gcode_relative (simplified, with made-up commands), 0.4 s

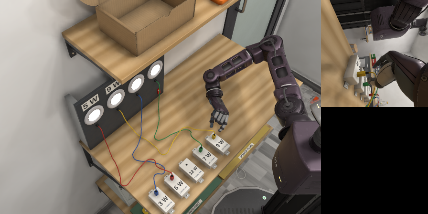R 295 -227 78, 34 68 -65, -57 70 43, 18, tips 12 20 104, 12 65 105, 6 36 57, -9 35 49, -18 34 44. Base. Camera 531 448 1132, -2 -59 -81, -100 2 1

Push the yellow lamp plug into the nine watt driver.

G91 G1 X-11.4 Y-21.0 Z57.2 A-5.1 B9.1 C-12.7 S21.4
M100 (thumb) 0.0 -1.0 0.8
M100 (index) 0.4 -1.3 0.2
M100 (middle) 0.0 -0.7 2.1
M100 (ring) 0.1 -0.3 2.6
M100 (little) -0.1 -0.1 1.2
